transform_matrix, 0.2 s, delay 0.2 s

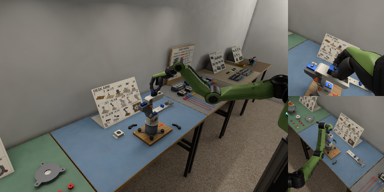R 692 -416 352, 20 13 -97, 60 -80 2, 15, tips 16 32 124, 23 62 125, 7 62 125, -10 43 56. Base. Camera 941 550 826, -17 -87 -46, -99 15 6
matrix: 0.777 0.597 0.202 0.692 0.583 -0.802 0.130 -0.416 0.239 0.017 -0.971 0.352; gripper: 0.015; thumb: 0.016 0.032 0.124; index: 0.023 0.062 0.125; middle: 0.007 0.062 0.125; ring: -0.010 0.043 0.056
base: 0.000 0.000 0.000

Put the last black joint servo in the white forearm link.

matrix: 0.777 0.597 0.201 0.692 0.583 -0.802 0.130 -0.416 0.239 0.017 -0.971 0.343; gripper: 0.000; thumb: 0.017 0.050 0.118; index: 0.022 0.052 0.122; middle: 0.006 0.051 0.121
